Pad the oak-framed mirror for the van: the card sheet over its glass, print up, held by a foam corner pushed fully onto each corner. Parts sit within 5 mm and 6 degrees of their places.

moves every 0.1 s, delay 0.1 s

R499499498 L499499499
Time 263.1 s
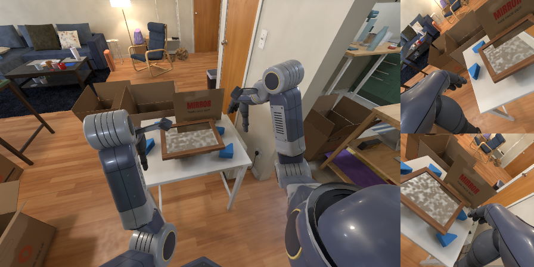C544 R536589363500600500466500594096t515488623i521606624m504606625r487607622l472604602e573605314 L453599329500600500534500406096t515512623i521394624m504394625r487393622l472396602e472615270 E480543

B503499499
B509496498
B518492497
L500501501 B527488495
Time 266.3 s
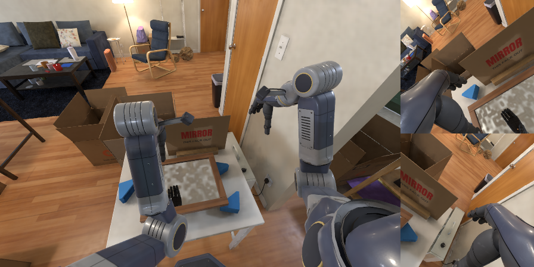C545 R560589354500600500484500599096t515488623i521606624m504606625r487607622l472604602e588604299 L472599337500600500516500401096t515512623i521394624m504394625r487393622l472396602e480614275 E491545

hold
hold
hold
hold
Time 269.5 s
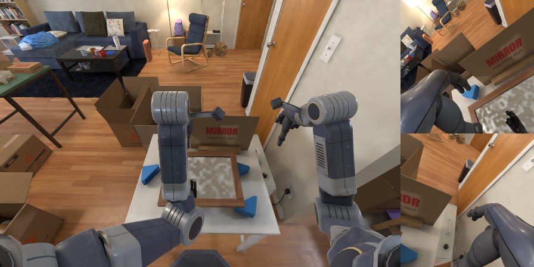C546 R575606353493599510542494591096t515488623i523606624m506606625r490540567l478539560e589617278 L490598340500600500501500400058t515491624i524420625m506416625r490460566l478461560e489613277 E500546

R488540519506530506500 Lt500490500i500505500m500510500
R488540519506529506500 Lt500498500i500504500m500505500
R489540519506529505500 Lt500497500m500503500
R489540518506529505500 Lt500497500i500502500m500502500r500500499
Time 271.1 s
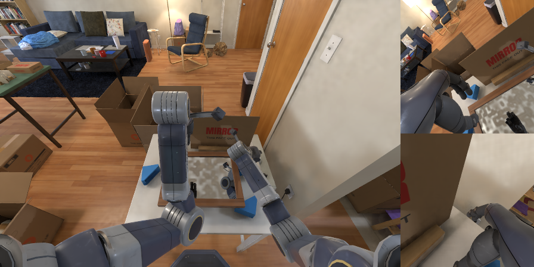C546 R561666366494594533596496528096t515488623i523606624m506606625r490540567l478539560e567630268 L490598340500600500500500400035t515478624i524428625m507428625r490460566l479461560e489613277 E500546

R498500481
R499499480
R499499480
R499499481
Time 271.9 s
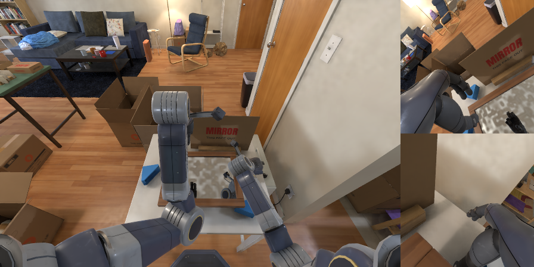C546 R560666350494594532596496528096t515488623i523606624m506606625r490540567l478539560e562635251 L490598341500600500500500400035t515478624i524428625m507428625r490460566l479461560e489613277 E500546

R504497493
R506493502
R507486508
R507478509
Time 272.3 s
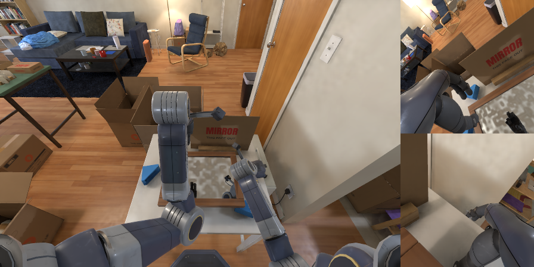C546 R562665348494594532596496528096t515488623i523606624m506606625r490540567l478539560e562636250 L490598341500600500500500400035t515478624i524428625m507428625r490460566l479461560e489613278 E500546

R505470506
R504463502
R506459500
R507462499e512493520
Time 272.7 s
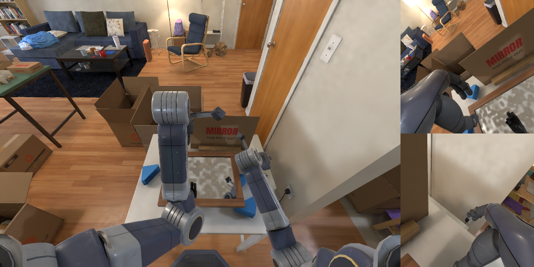C546 R565650351494594532596496528096t515488623i523606624m506606625r490540567l478539560e565634258 L490598341500600500501500400035t515478624i524428625m507428625r490460566l479461560e489613277 E500546

R506469499e511493517
R504480499
R500491499
hold
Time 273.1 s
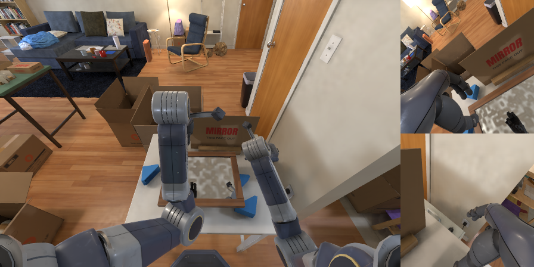C546 R567639351494594532596496528096t515488623i523606624m506606625r490540567l478539560e568632263 L490598340500600500500500400035t515478624i524428625m507428625r490460566l479461560e489613277 E500546

hold
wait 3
R499499498 L499499498
hold
hold
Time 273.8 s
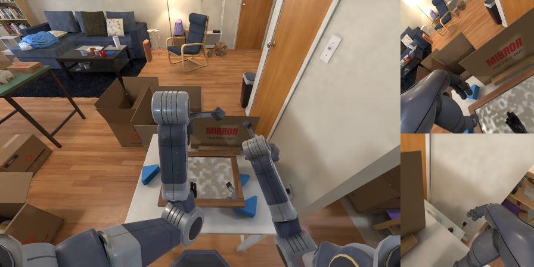C546 R567639350494594532596496528096t515488623i523606624m506606625r490540567l478539560e568632263 L490598340500600500501500400035t515478624i524428625m507428625r490460566l479461560e489613277 E500546

hold
L498499499
L497498500
L495497502501500500500
L493497504502499500500e493502506
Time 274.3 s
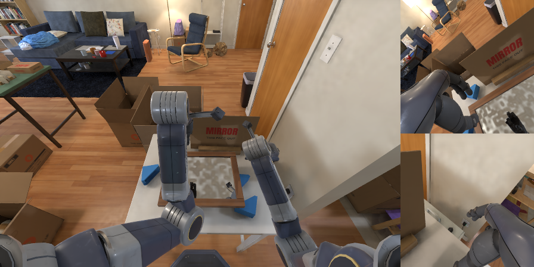C546 R567639350494594532596496528096t515488623i523606624m506606625r490540567l478539560e568632263 L489598341500600500500500400035t515478624i524428625m507428625r490460566l479461560e489613278 E500546

L490496506503499500500e488503508
L486494507504499500500e486502510
L484493509505499500500e485502511
L482493509505499501500e482503512
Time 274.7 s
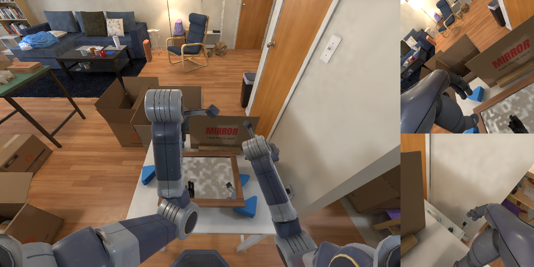C546 R567639350494594532596496528096t515488623i523606624m506606625r490540567l478539560e568632263 L485596344500600504502504400035t515478624i524428625m507428625r490460566l479461560e485614281 E500546

L479492510505499501500e478503513
L477492510506499501500e475503513
L475493510506499502500e473504512
L474493509506499502500e470504511
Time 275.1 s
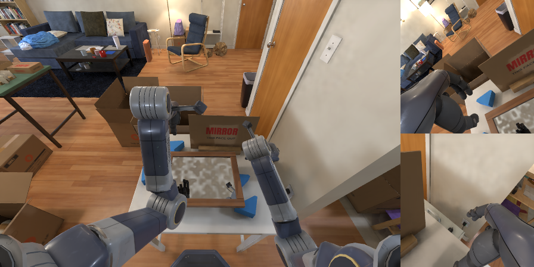C546 R567639350494594532596496528096t515488623i523606624m506606625r490540567l478539560e568632263 L477593349498599512503512401035t515478624i524428625m507428625r490460566l479461560e475615286 E500546

L472494507505499502500e467503509
R500499499 L471495506505499503500e465504507
L471497505505499503500e463504505
L470500503503500503500e462504502
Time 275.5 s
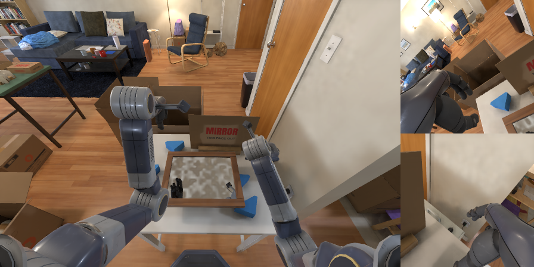C546 R567639350494594532596496528096t515488623i523606624m506606625r490540567l478539560e568632263 L463590353493598521504521402035t515478624i524428625m507428625r490460566l479461560e457617291 E500546

L470501500502500503500e461503499
L470503498502500503500e461504495
L471506496501501503500e461504492
L472509494499501503500e462504489
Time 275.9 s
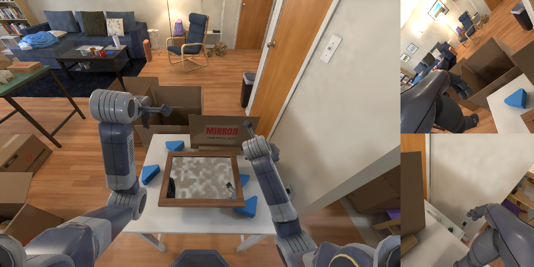C546 R567638350494594532596496528096t515488623i523606624m506606625r490540567l478539560e568632263 L449591354488596524503524403035t515478624i524428625m507428625r490460566l479461560e440619289 E500546

L473511492498500503500e464503485
L474513490498501502500e466503482
L476514487497501501500e468503480
L478515486496501500500e470502479
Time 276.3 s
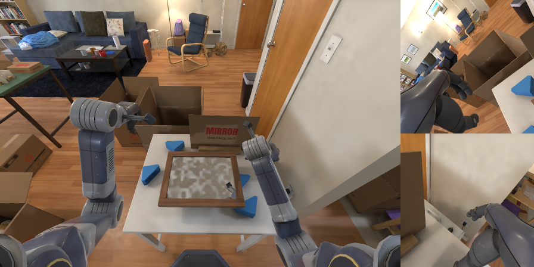C546 R568638350494594532596496528096t515488623i523606624m506606625r490540567l478539560e568632263 L438597350484596521501522402035t515478624i524428625m507428625r490460566l479461560e425620281 E500546

L480516485495501499500e473502477
L482517483495500498500e477503476
L485517482495500498500e480503475
L487516482495501497500e482502475
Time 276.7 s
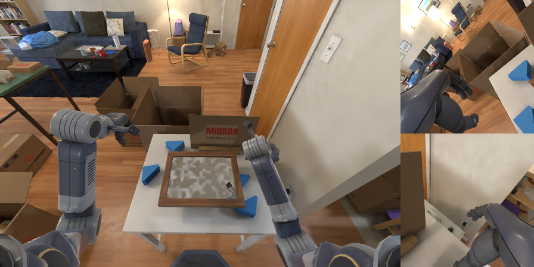C546 R568638350494594532596496528096t515488623i523606624m506606625r490540567l478539560e568632263 L429605343486598514500515401035t515478624i524428625m507428625r490460566l479461560e414621270 E500546

L489515482495501497500e485501476
L491515482495500496500e488502477
L493514482496500496500e490501478
L495512484496500496500e492501481
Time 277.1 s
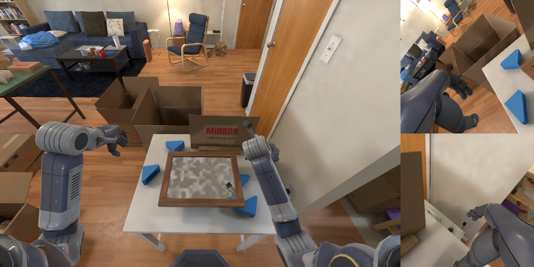C546 R568639350494594532596496528096t515488623i523606624m506606625r490540567l478539560e569632263 L425612335492599507500507400035t515478624i524428625m507428625r490460566l479461560e409622259 E500546

L496510485496500496500e494500484
L497509487497500497500e495500485
L499507489497500497500e497500488
L500505490498500497500e498500491
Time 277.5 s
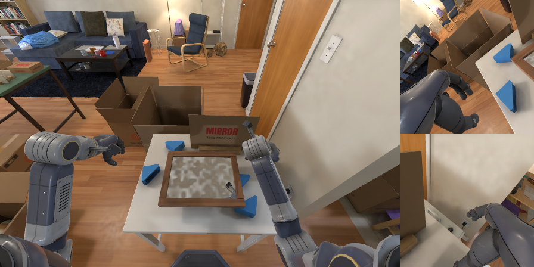C546 R568638351494594532596496528096t515488623i523606624m506606625r490540567l478539560e569632263 L423616330496600503500503400035t515478624i524428625m507428625r490460566l479461560e407623253 E500546

L500504492498500498500e498500492
L499503495e498500496
L500501497e499500498
L501500498500500499500
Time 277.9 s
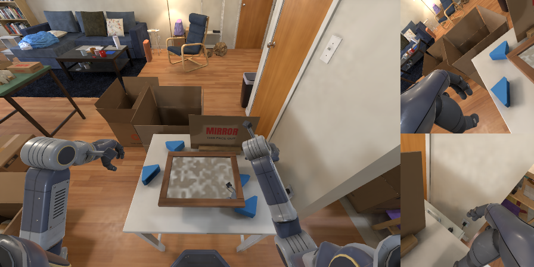C546 R568638351494594532596496528096t515488623i523606624m506606625r490540567l478539560e569632263 L423618326499600500500500400035t515478624i524428625m507428625r490460566l479461560e407623250 E500546

L500499499
hold
hold
hold
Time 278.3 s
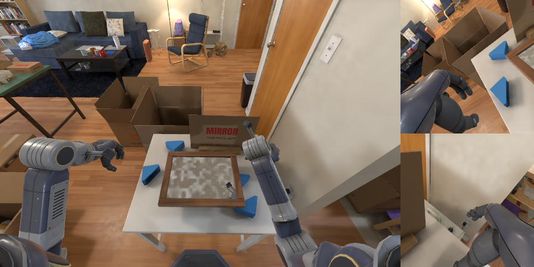C546 R568638351494594532596496528096t515488623i523606624m506606625r490540567l478539560e569632263 L423618326500600500500500400035t515478624i524428625m507428625r490460566l479461560e407623249 E500546

hold
L501499499
hold
L501499499
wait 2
L506502505500500496500
L513505514500500491500
L522509525500500484500
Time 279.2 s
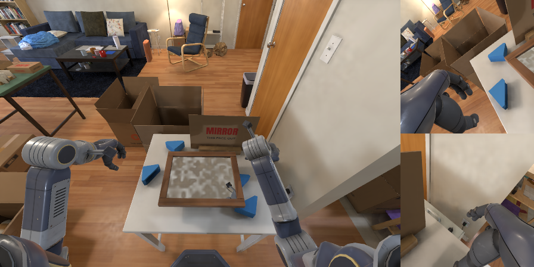C546 R568638351494594532596496528096t515488623i523606624m506606625r490540567l478539560e569632263 L426619330507600500500500400035t515478624i524428625m507428625r490460566l479461560e407623251 E500546

L529513533500501477500
L533516538500501473500
L535517541500500472500
L537518542500500471500
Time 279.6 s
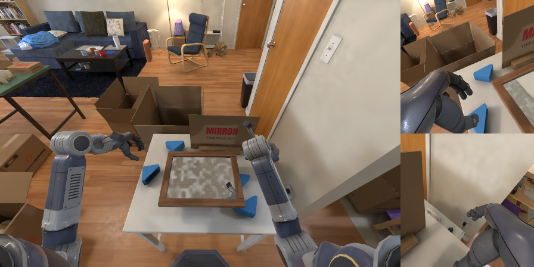C546 R568638351494594532596496528096t515488623i523606624m506606625r490540567l478539560e568632263 L439625344539592499499499400035t515479624i524428625m507428625r490460566l479461560e411625256 E500546

L538519542500500471500e511502515
L537519542500500471500
L537519542500500471500
L538519542500500470500
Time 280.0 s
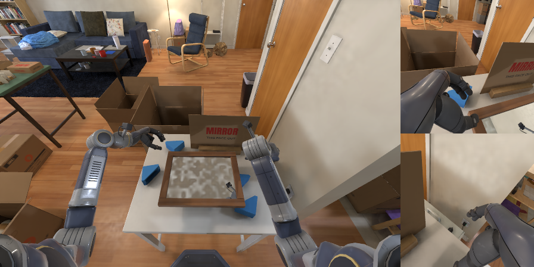C546 R568638350494594532596496528096t515488623i523606624m506606625r490540567l478539560e568632263 L457632363575567497497498400035t515479624i524428625m507428625r490460566l479461560e416625264 E500546

L537519542500499471500
L533517537501499475500
L529515531501499479500
L524513525500499483500
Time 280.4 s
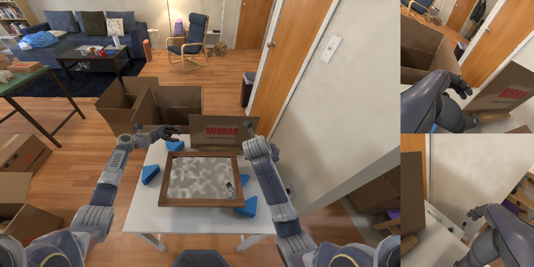C546 R568638350494594532596496528096t515488623i523606624m506606625r490540567l478539560e568632263 L475640382596528496496500400035t515479624i524428625m507428625r490460566l479461560e427621280 E500546

L519509519500499487500
L513505512500499491500
hold
L501500500
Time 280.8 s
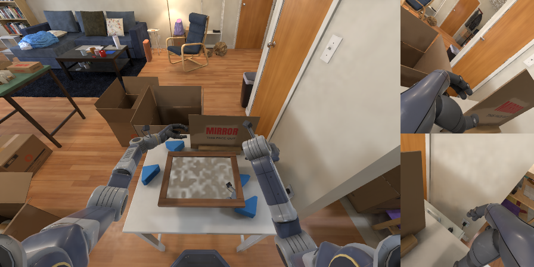C546 R567638350494594532596496528096t515488623i523606624m506606625r490540567l478539560e568632262 L480642388599514496496500400035t515479624i524428625m507428625r490460566l479461560e433617289 E500546

hold
hold
L505499498t500494500i500504500m500505500
L510500498
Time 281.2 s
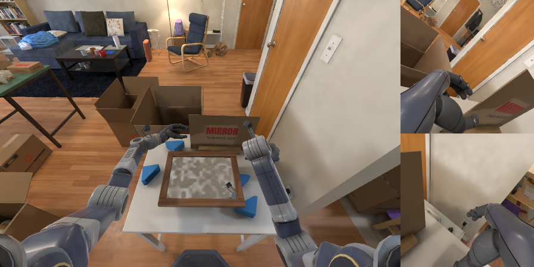C546 R568638350494594532596496528096t515488623i523606624m506606625r490540567l478539560e568632263 L481642388599514496496500400033t515477625i524429625m507429625r490460566l479461560e433617289 E500546

L514500498501500500500t500495500i500504500m500505500
L516500498t500496500i500504500m500504500
L516501497t500499500i500499500m499500500
L514501498t500492498i500503499m500504499r500500499l500500499
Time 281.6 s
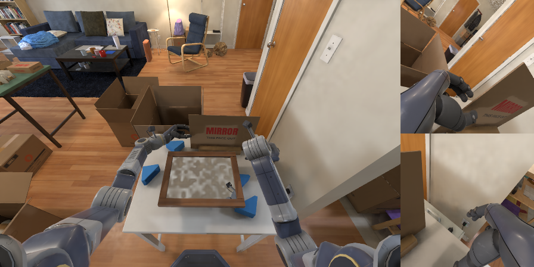C546 R567638350494594532596496528096t515488623i523606624m506606625r490540567l478539560e568632263 L488643388599514496496501400022t515471625i524433625m506434625r490460566l479461560e436618288 E500546

L510501498t500499500i500503500m500501500r499500500l500501500
L507500499t500495499i500503500m500503500r500500499l500500499
L504499499t500500501i500500501r500500501l500500501
L501499499t500497500i500504500m500504500
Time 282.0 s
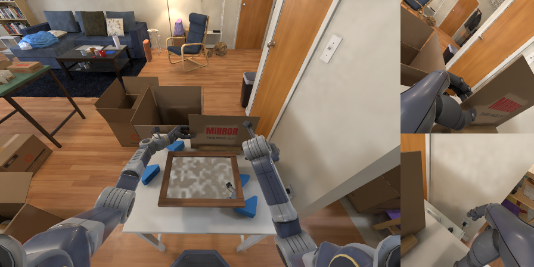C546 R567638350494594532596496528096t515488623i523606624m506606625r490540567l478539560e568632263 L491643388599514496496501400015t515467624i524436625m506437625r490460566l479461559e438618288 E500546

L500499498m500504500
Lt500496500i500505500m500504500
Li500504500m500504500
Lt500497500i500504500m500504500
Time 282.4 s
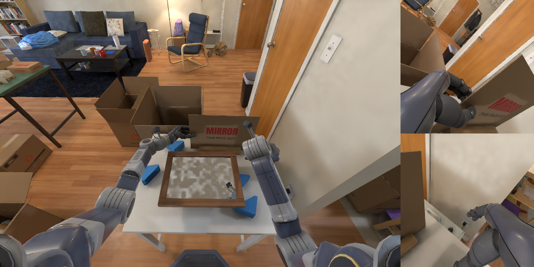C546 R567638350494594532596496528096t515488623i523606624m506606625r490540567l478539560e568632263 L491643388599514497496501400008t515464624i524440625m506442625r490460567l479461560e438619288 E500546

Lt500496500i500505500m500505500
Li500505500m500505500
Lt500496500i500505500m500505500
R501499498 Lt500494498i499503499m500503498r500500499l500500499
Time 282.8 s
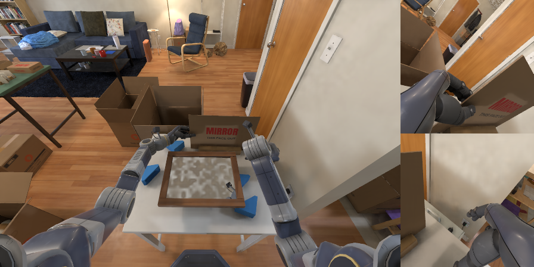C546 R567638350494594532596496528096t515488623i523606624m506606625r490540567l478539560e568632263 L491643388599514497496501400001t515462625i524446626m506447626r490460567l479461560e438619288 E500546

R504496493498498500500 Lt502481492i498507496m499508495r500500497l500500497
R509493487497497499500 Lt504470485i497513494m499513492l501500497
R517489478495495499500 Lt504469484i497515493m499515491r500500497
R523484469493493498500 Lm497516491r500500497l501499497
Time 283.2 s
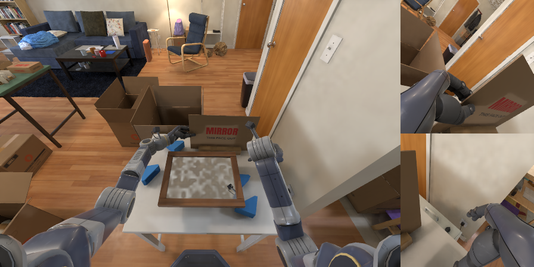C546 R570636346494596529595496532096t515488623i523606624m506606625r490540567l478539560e568632261 L491643388599514496496501400000t516459624i524447625m508447625r490460564l479461557e438618288 E500546

R529480462491491497500 Lr500500497
R532478458490490497500 Lt503469484r500500497l500500498
R532478456490489497500 L500499499m497515492r500500497l500500498
R531479457490489496500
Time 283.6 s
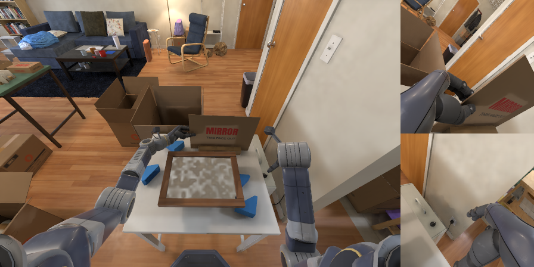C546 R584628329495599515589498545096t515488623i523606624m506606625r490540567l478539560e569634255 L491643388599514497496500400000t517459624i527448625m508447625r490460560l479460554e438619288 E500546

R526483466492492497500 L501496499r500499498l500499498
R519486474494494497500 L502494499500500501500
R516488478495495497500e501499504 L503493499500500502500
R513490483496496498500e486501511 L505488498500500504500i493514493r500499499l500499499
